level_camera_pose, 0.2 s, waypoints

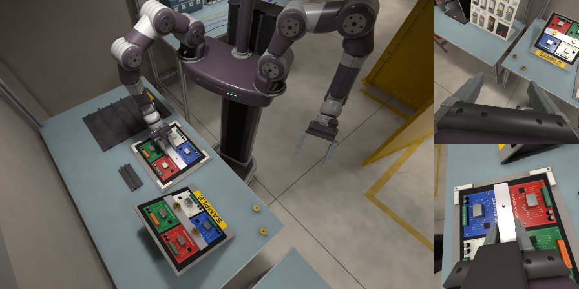R -215 951 618, 39 78 -48, -78 0 -63, 35. L 357 734 454, -31 68 -66, -89 4 46, 94. Base. Camera 1835, 1 83 56, 100 -1 0
R446738404539578452422500437035 L589684364469568434411504546094 B500500500

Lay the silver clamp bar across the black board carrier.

R446738404539578452422500437026 L589683364469568434411505546094
